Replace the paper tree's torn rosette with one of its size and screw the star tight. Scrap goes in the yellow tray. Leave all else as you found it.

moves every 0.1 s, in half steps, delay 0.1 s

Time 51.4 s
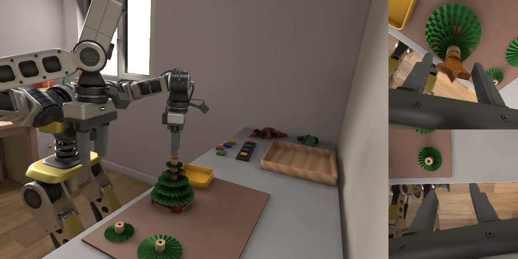C515 R449557376500600500471500404046e383523358 L490571436500600500487500401056e485521508

L500500500499612498500
L500500500500612500500e502506499
L500500500500612500500
L500500500500612500500
L500500500500612500500
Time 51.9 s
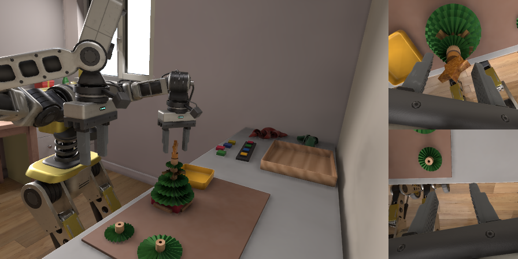C515 R449557376500600500471500404046e383523358 L490571436500600500405500470056e486525508

L500500500500612500500e500504497
L500500500500612500500
L500500500499612498500
L500502500499612498500
L500500500500612500500e500506497
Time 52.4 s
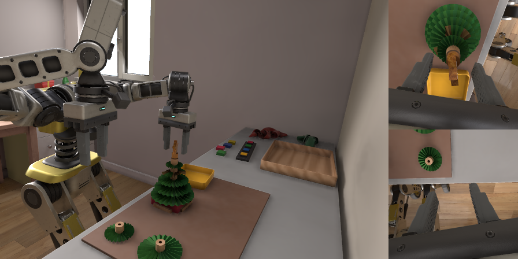C515 R449557376500600500471500404046e383523358 L490571436500600500426500567056e486527508

L500500500500612500500
L500500500500612500500
L500500500500612500500e500502500
L500500500499612498500
L500500500499612498500
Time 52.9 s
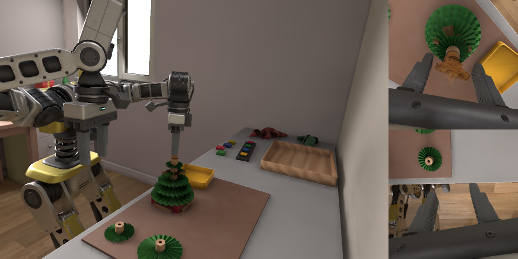C515 R449557376500600500471500404046e383523358 L490571436499600500509500600056e486528507

L500500500500612500500
L500500500500612500500e500502500
L500500500500602500500
L500500500500584500500
L500500500500556500500
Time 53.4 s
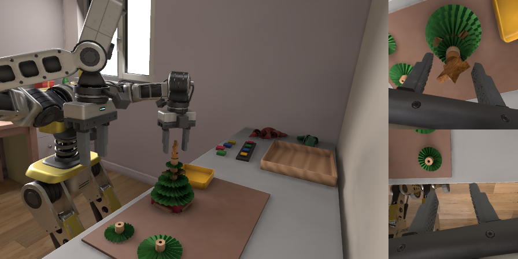C515 R449557377500600500471500404046e383523358 L490571436500600500592500539056e486530507

L500500500500526500500
hold
hold
L500500500500500500460
L500500500500500500460
